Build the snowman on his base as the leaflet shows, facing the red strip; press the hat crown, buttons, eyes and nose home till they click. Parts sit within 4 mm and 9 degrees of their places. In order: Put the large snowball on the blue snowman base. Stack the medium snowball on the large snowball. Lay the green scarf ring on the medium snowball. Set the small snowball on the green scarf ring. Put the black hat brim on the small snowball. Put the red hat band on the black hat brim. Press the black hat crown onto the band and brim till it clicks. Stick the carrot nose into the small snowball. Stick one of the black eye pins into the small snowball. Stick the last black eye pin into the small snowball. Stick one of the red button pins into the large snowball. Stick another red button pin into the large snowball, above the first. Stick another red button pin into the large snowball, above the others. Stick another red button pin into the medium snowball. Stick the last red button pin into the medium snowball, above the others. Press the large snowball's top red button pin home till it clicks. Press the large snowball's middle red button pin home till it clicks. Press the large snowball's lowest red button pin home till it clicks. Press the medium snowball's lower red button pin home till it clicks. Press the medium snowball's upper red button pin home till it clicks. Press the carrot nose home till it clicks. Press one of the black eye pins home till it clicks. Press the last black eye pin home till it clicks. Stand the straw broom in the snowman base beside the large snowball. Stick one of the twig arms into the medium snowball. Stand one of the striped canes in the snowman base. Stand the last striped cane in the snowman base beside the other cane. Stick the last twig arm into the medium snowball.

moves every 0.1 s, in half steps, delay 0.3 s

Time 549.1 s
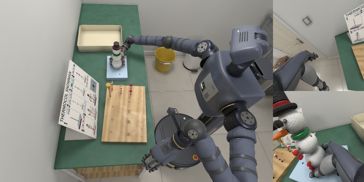C556 R481758482504552415400500495083t515501626i524604625m505594625r491540558l478541552e573712499 L530683294500600500588500547096t515512623i521394624m504394625r487393622l472396602e599667248

R503454501
R502448499501498502500m501497500
R502446499
R504448499m501494500
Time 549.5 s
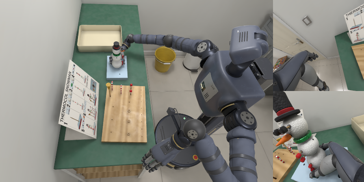C556 R481754482505552415400500495084t514500626i524601626m504597625r491540558l478541552e575711500 L530684294500600500588500547096t515512623i521394624m504394625r487393622l472396602e599668248

R502454499
R500464500t500496498i499497499m501496500r499500508l501498508
R500480500t500497498i499501499m501495500
Rt500493498m501495500l500499506
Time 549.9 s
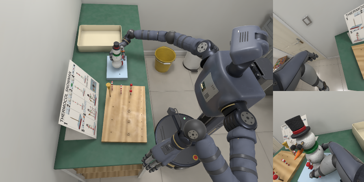C556 R481744482505552415400500494081t515501626i524600626m505593625r491540558l478541552e578707505 L530683294500600500588500547096t515512623i521394624m504394625r487393622l472396602e599667248

Rt500504501i500498501m500496500l500501501
Rt501518502i500490502m500491499r500501498l500501498
Rt501533501i499483503m500485498r500500497l501500497
Rt501532499i499484502m500482498r500500497l501500497
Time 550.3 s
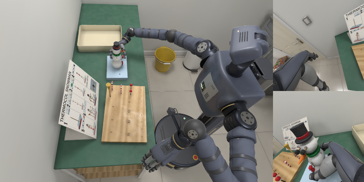C556 R481739482505552415400500494085t515496624i523601625m506591625r490540566l479539559e579704506 L530684294500600500588500547096t515512623i521394624m504394625r487393622l472396602e599668248

Rt502530497i499483501m500481497r500500497
Rt502525497i499483500m500481496r500500497l500500498
Rr500500497l500500498
R504498499i499485501m501482497r500500497l500500498
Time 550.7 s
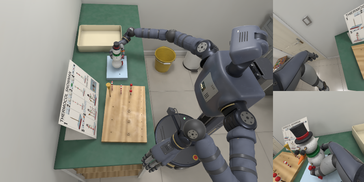C556 R481739482505552415400500494068t515509626i523594627m505588625r490540563l479539556e579704506 L530684294500600500588500547096t515512623i521394624m504394625r487393622l472396602e599667248

Rr500501497l500501498
Rl500501498
Rr500501498l500501498
R504498499t501526497r500501498
Rl500501499
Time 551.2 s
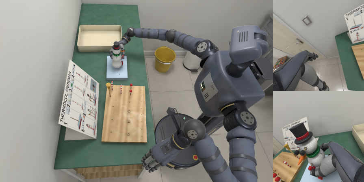C556 R481739482505552415400500494067t515508626i523593626m506587625r490541558l479540553e579705506 L530684294500600500588500547096t515512623i521394624m504394625r487393622l472396602e600667248

Rt501520499i500489501m500487498
R504498500t501507500i500496500m500495499r500500501
Rt500499500i500501500m500501500l500499501
R503496501t500498500i500502500m500502500
Rt500497501i500502501m500502501
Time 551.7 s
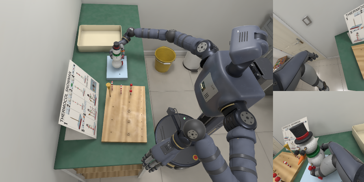C556 R481739482505552415400500494068t515508626i523593626m506588625r490542556l478541551e579705506 L530684294500600500588500547096t515512623i521394624m504394625r487393622l472396602e599667248

Rt500496501i500502501m500503500
Rt500492499i500505499m501512500r500498503l500500502
R502500499t500492498i500506498m501513499r500497504l501499503
Rt500492498i500506498m501507500r500499506
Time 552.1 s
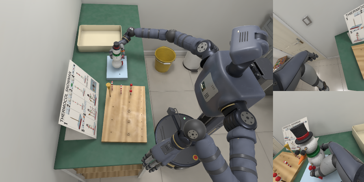C556 R481739482505552415400500494076t515504627i523598626m505592626r490542557l478540552e579704506 L530683294500600500588500547096t515512623i521394624m504394625r487393622l472396602e599667248

Ri500507498l501498503
Rt500496499i500503499m500498500r500500502l501499503
Ri500498501r500500502l500500502
R500498500i500495501l500500502
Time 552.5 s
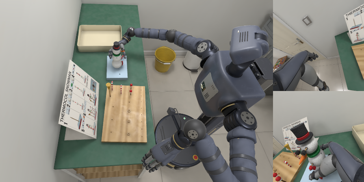C556 R481739482505552415400500494093t515495625i523603625m506603625r491539562l479539555e579704506 L530683294500600500588500547096t515512623i521394624m504394625r487393622l472396602e599667248

R500490500
R500482500r499501501
R502478499l500501501
R502480499t500505500i501505498m500495500
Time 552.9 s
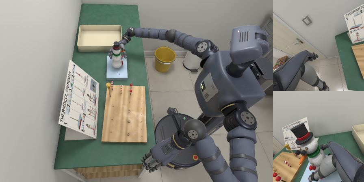C556 R481739482505552415400500494093t515493624i523601626m506601625r491540565l479538558e579704506 L530684294500600500588500547096t515512623i521394624m504394625r487393622l472396602e599668248

hold
R499496498t500505500m500494500
Rt500505500m500495500
Rt500505500m500499500
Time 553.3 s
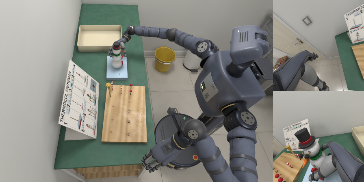C556 R481735482505552415400500494088t515496624i523598627m506599625r490540566l479539559e579703507 L530683294500600500588500547096t515512623i521394624m504394625r487393622l472396602e599667248

Rt500505500
Rt500507501i500501500m500495500
Rt501518501i500494502m500488500r500500497l500500498
Rt502531499i499487503m500481499l501500497
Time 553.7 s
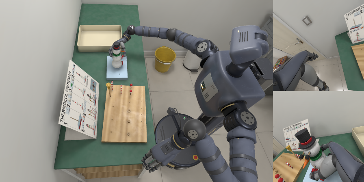C556 R481735482505552415400500494083t515500624i523600626m506596625r490540566l479539559e579702507 L530683294500600500588500547096t515512623i521394624m504394625r487393622l472396602e599668248

Rt502534496i499486502m500480498r500500497
Rt501531496i499489501m500478498r500500497l501501498
Rt501528495i499489501m500476497l501501498
Rt501528495i499489500m500475497r500500497l500500498
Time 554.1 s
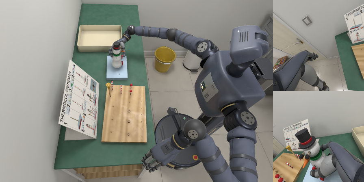C556 R481735482505552415400500494073t515506625i523594628m506595625r490540564l479539557e579702507 L530683294500600500588500547096t515512623i521394624m504394625r487393622l472396602e599667248

Rr500501497l500500498
Rt501529495m500476497l500500498
Rm500477497r500501497l500501498
Rt501523497i500493500m500482498r500500498
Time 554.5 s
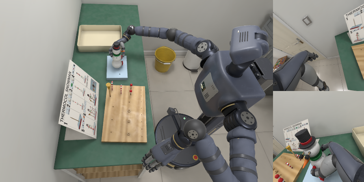C556 R481735482505552415400499494068t515509625i523591628m506594625r490540560l479540554e579703507 L530683294500600500588500547096t515512623i521394624m504394625r487393622l472396602e599667248

R503500501t500508500i500498500m500494500r500499500l500500501
Rt500499500i500501500m500501500r500500502
Rt500498500i499502501m500502500
Rt500497500i499502500m500502500
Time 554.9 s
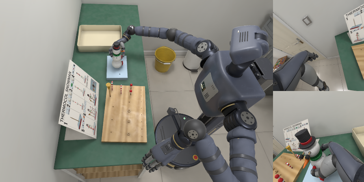C556 R481735482505552415400499494068t515509625i524591627m506594625r490541557l478541552e579703507 L530683294500600500588500547096t515512623i521394624m504394625r487393622l472396602e599667248

Rt500496500i500503500m500503500
Rt500483499i500508498m500511500r500500502l500500502
Rt500483498i500510497m500510500r500499505
Ri500507498m500505500
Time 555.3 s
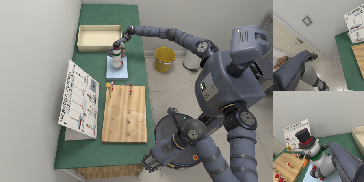C556 R481735482505552415400499494074t515506625i523594627m506597625r490541559l478540554e579702507 L530683294500600500588500547096t515512623i521394624m504394625r487393622l472396602e599667248

Rr500499504l500500502
Ri501505499r500500502
hold
Ri500501500r500500501l501500502
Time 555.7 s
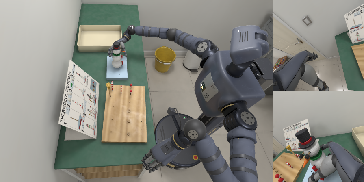C556 R481735482505552415400500494096t515489623i523602626m506606625r490540564l478540556e579702507 L530683294500600500588500547096t515512623i521394624m504394625r487393622l472396602e599668248

hold
R500498500
Rl500499501
hold
R500500500
hold
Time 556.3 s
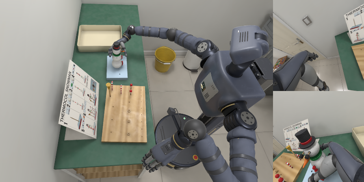C556 R481734482505552415400500494096t515489623i524605625m506606625r490540566l479540559e579702507 L530683294500600500588500547096t515512623i521394624m504394625r487393622l472396602e599667248

R500498500
R502484499
R504468500
R505458502502498499500
R506454504
R505458502
R503466501
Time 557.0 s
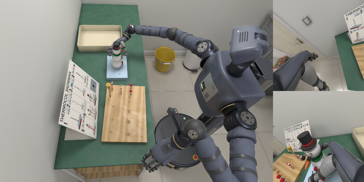C556 R482731482505552415400500494096t515489623i524605625m506606625r490540566l478539559e580701508 L530684294500600500588500547096t515512623i521394624m504394625r487393622l472396602e599667248

R503480501
hold
hold
hold
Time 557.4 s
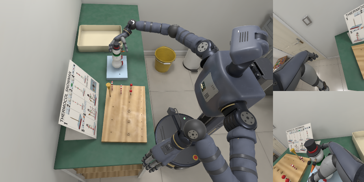C556 R483723482506553415400500493096t515489623i524605625m506606625r490540566l478539559e581697510 L530683294500600500588500547096t515512623i521394624m504394625r487393622l472396602e599667248

hold
R500502496t500510501i500493501m500495500
R500502494497502499500
Rt500508501i500494500m500495500
Rt500507500i500496500m500495500
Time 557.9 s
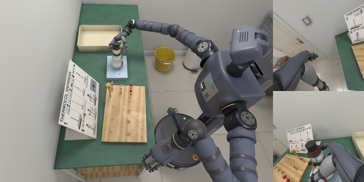C556 R483722483506553415400500493096t515489623i524605625m506606625r490540566l478539559e582696511 L530683294500600500588500547096t515512623i521394624m504394625r487393622l472396602e599667248

Rt500502500i500501500m500495500
Rt500501500m500495500
Rm500495500
Rm500495500
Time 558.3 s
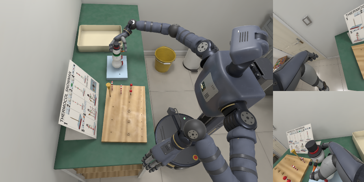C556 R483722482505552415400501494084t515499624i524598625m506598625r490540566l478539559e582697511 L530683294500600500588500547096t515512623i521394624m504394625r487393622l472396602e599667248

Rt500503500m501500500
Rt500512501i500495501m500497500r500500499l501500499
Rt501524501i500489502m500491500r500500497l501500497
Rt502536498i499483502m499483499
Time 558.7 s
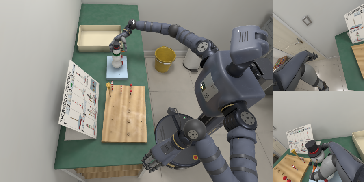C556 R483722482505552415400501494084t515498624i524599625m506594625r490540566l478539559e582697511 L530683294500600500588500547096t515512623i521394624m504394625r487393622l472396602e599667248

Rt502538496i499482502m500482498r500500497l501500497
Ri499482502m500482498r500500497l501500498
Rr500500497l500500498
Ri498482501r500500497l500500498
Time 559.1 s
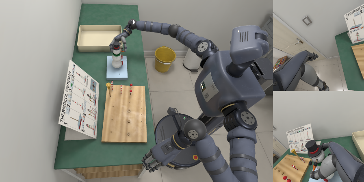C556 R483722482505552415400501494078t515502625i524597626m506593625r490540563l479539557e582697511 L530683294500600500588500547096t515512623i521394624m504394625r487393622l472396602e599667248

Rr500500497l500500498
Rr500501497l500501498
Rl500501498
hold
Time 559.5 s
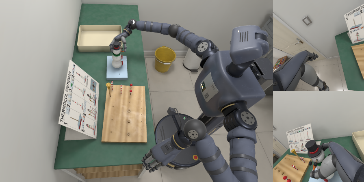C556 R483722482505552415400501494077t515503625i524597626m506593625r490539560l479539554e582697511 L530683294500600500588500547096t515512623i521394624m504394625r487393622l472396602e599667248

Rr500501499l500501499
Rl500501499
Rr499501499l500501499
Rr499501499
Rr499501499
Rr500502499
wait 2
Rt501529498i499486502m500486499
Rt500511500i500495501m500495500
Rt500499500i500501500m500501500
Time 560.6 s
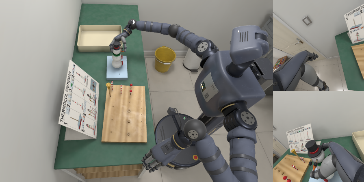C556 R483722482505552415400501494077t515503625i524596626m506593625r490543556l478542551e582697511 L530683294500600500588500547096t515512623i521394624m504394625r487393622l472396602e599667248

Rt500498500i500502500m500502500
R501498502t500498500i500503500m500503500
Rt500497500m500504500
Rt500493500i500505499m500506500r500498503l500499501
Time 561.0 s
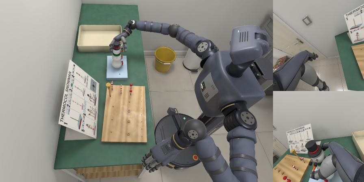C556 R483722482505552415400501494081t515500624i524598626m506594625r490543556l478542551e582697511 L530683294500600500588500547096t515512623i521394624m504394625r487393622l472396602e599667248

Ri500503500r500499503l501498506
R496492506i499500500r500498506l500499504
R492482512i499497501r500499504l500499503
R491480514i500499500l500500502
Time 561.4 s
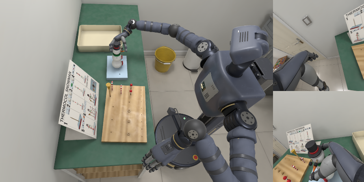C556 R483722482505552415400500494093t515494625i524603625m506600625r490542557l478541551e582697511 L530683294500600500588500547096t515512623i521394624m504394625r487393622l472396602e599667248

R492482512500502500500r500500502
R496490506r500500502e499490503
R499496503r500500502l500500502e501488504
Rr500500502e501494502
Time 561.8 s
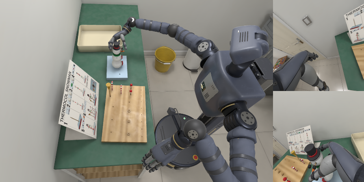C556 R481719484505552415400501494093t515492624i523599626m506601625r490541562l478540556e580696510 L530683294500600500588500547096t515512623i521394624m504394625r487393622l472396602e599667248

Rr500500502
Rl501500501
Rr500500501
hold
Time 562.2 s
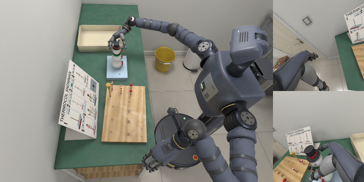C556 R481718485505552415400500495092t515492624i523597627m506601625r490541565l478540558e580694511 L530683294500600500588500547096t515512623i521394624m504394625r487393622l472396602e599668248

Rl500499501
Rt500504500i500503499m501496500
R500500500501498502500i500502499m501495500
R501502497501496502500t500504500i500503499
R501502497500494500500t500504500m500495500
R499502498t500504500m500495500
R499500498t500504500m500495500
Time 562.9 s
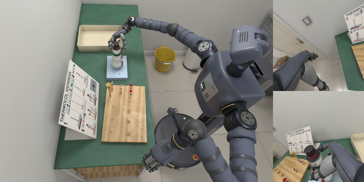C556 R481718485505552415400500494085t515496625i523595627m507597625r490541566l478539560e580694510 L530683294500600500588500547096t515512623i521394624m504394625r487393622l472396602e599668248

Rt500504500i501508498m500495500
Rt500504500m500495500
Rt500504500m500495500
Rt500504500m500495500
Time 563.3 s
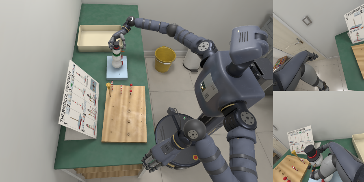C556 R481718484507552415400500492078t515501625i523596627m507591625r490541566l478539560e578695510 L530683294500600500588500547096t515512623i521394624m504394625r487393622l472396602e599668248

Rt500504500m500501500
R500500500501498502500t500499500m500499500
Rt500507500i499496501m500495499r500500499l501501499
R500500500500500500500t501519499i499490502m499488498r500500497l501501497
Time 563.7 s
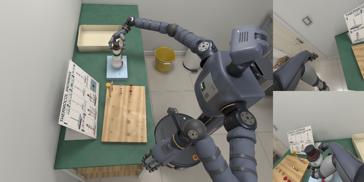C556 R481718484507552415400500492076t515505625i524603625m507588626r490541566l478539560e578695510 L530684294500600500588500547096t515512623i521394624m504394625r487393622l472396602e599668248

Rt502533495i499484503m499484497
Rt502533494i499486502m500483497r500500497l500500497
Rt502533493i499488501m500479496r500500497l500500498
Rt502531493i500490499m500476495r500500497l500500498
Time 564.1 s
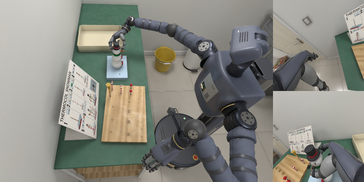C556 R481718485507552415400499491068t515509625i523596627m506586625r490541564l479540558e578695509 L530683294500600500588500547096t515512623i521394624m504394625r487393622l472396602e599668248

Rt502528493i500488498m499473494r500500497l501501498
Rm499474494r500500497l501501498
Ri499491499l500501498
Rt503530492i499492500r500501498l500500498
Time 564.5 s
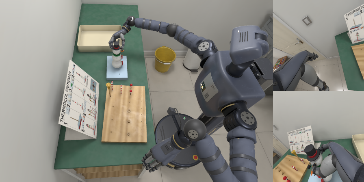C556 R481718485507552415400499491054t515517624i523587628m506585625r490540560l479540555e578695510 L530683294500600500588500547096t515512623i521394624m504394625r487393622l472396602e599668248

Rl500500498
Rr500501498l500501498
Rr499501499
Rm500475494r499501499
Rr499502499
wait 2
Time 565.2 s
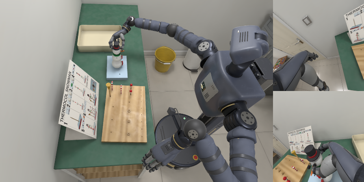C556 R481718485507552415400499492054t515517624i523586627m506585625r490542556l478542551e578695510 L530683294500600500588500547096t515512623i521394624m504394625r487393622l472396602e599668248

Ri499491500
hold
Rt502524495i499493500m500480496
R501500497t501509499i500497500m500492499
Rt500499500i500501500m500501500
Rt500498500i500502500m500502500
Rt500498500i500503500m500503500
R500498500t500497500i500504501m500504500
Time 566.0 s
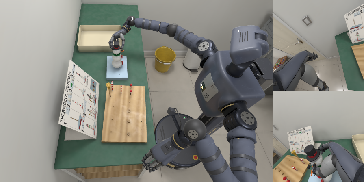C556 R481718485507552415400499492054t515516624i523586627m506585625r490543556l478542551e578695510 L530683294500600500588500547096t515512623i521394624m504394625r487393622l472396602e599668248

Rt500483500i500513499m500511500r500499502l500499501
R500500500t500483500i500514498m500512500r500498506l501498506
Ri500509498m500506500r500498504l500499504
Ri500501500r500499506l500499503
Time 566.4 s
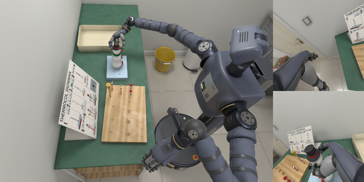C556 R481718485507552415400499491062t515513624i524590627m506589625r490543556l478542551e578695510 L530683294500600500588500547096t515512623i521394624m504394625r487393622l472396602e599668248

Ri500497500m500498500r500499505l501498503
Ri500496500
Ri500499499l501499502
R501498491500498500500r500500501l500500501
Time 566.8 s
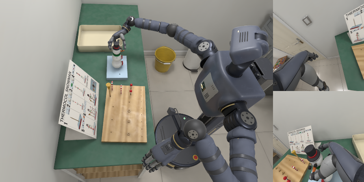C556 R481718485507552415400500491089t515497624i524603625m506599626r490541561l478540555e578695510 L530683294500600500588500547096t515512623i521394624m504394625r487393622l472396602e599668248

R503498480l500501501
R501498476500496500500i501504498
R502500478i501504498l500501501
R501500487500498500500i501505497
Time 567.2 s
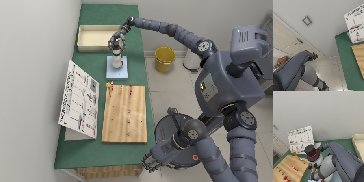C556 R481718484508552415400500491086t515496624i523596627m506597626r490540565l479538558e578695510 L530683294500600500588500547096t515512623i521394624m504394625r487393622l472396602e599668248

R502500495
hold
Ri500498500
hold
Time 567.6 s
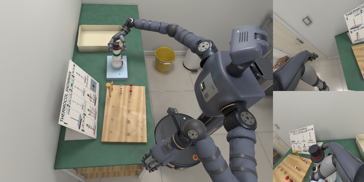C556 R481718480509552415401500489087t515496624i524598627m506597626r490540566l478539559e578695510 L530684294500600500588500547096t515512623i521394624m504394625r487393622l472396602e599668248

hold
R500500500500498500500t500505500i500493500m500495500
R500500500500496500500i500494500
R499500498500494500500t500505500i500494500m500495500
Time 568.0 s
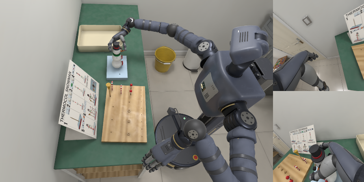C556 R481718480509552415401500489087t515496624i524599625m506597626r490540566l478539559e578695510 L530683294500600500588500547096t515512623i521394624m504394625r487393622l472396602e599668248

R499500498500494500500t500505500i500494500m500495500
R499500498500494500500t500505500i500494500m500495500
R500500500500494500500t500505500i500494500m500499500
Rt500505500i500494500m500501500
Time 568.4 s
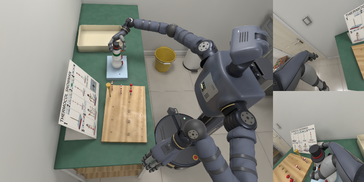C556 R481718480511552416401500487077t515501624i524592625m506593626r490540566l478539559e577695509 L530683294500600500588500547096t515512623i521394624m504394625r487393622l472396602e599668248

R502500499500496500500t501500500i500494500
R500500500500494500500t500503500i500498500m500497500
Rt501514500i499493500m500492499r500500498l501500498
R500500500500498500500t501527497i499487499m500486498r500500497
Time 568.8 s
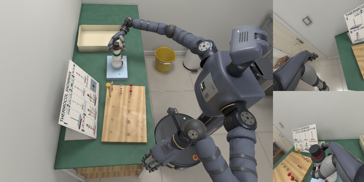C556 R481718479515552416402500482067t515506624i524585625m506591626r490540566l478539559e575696507 L530683294500600500588500547096t515512623i521394624m504394625r487393622l472396602e599668248

R502500499t502535494i498483498m500483497l501500497
Rr500500497
Rt501536493i499482498m499481497r500500497l501501498
Ri499482498l501501498
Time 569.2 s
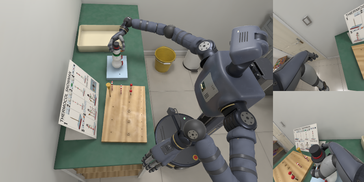C556 R481718479517552417402500480063t516508625i524582625m506589625r490540564l479539558e573696506 L530684294500600500588500547096t515512623i521394624m504394625r487393622l472396602e599668248

Rr500500497l500500498
Ri498483498m500481497l500500498
Rt501536492r500501497l500500498
Rl500501498
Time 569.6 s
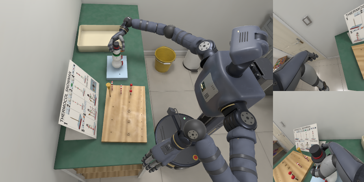C556 R481718479517552417402500480060t516510625i524581625m506589625r490540561l479540555e573696506 L530684294500600500588500547096t515512623i521394624m504394625r487393622l472396602e599668248

Rt500535492r500501498
Rr500501498l500501499
Rr500501499l500501499
Rr500501499
